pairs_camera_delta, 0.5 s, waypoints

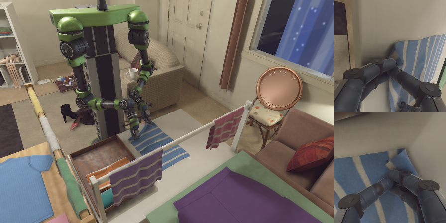R -206 174 1402, 5 87 49, -53 -39 75, 0, tips 0 -4 144, 12 4 146, -12 4 146. L -132 73 1534, 38 92 -1, 46 -20 -87, 0, tips 0 4 145, 12 0 145, -12 -8 147. Base. Camera 1004, 5 -80 -59

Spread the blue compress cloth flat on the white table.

R: position x=-48 y=-25 z=+30 rotation rx=-2.3 ry=+1.0 rz=-1.6 thumb thumb_x=+0 thumb_y=+18 thumb_z=-10 index index_x=+0 index_y=-15 index_z=-7 middle middle_x=+0 middle_y=-16 middle_z=-8 | L: position x=+0 y=+0 z=+0 thumb thumb_x=+0 thumb_y=-20 thumb_z=-12 index index_x=+0 index_y=+11 index_z=-6 middle middle_x=+0 middle_y=+18 middle_z=-8 | base forward=+0 left=+0 turn_left=+0.0
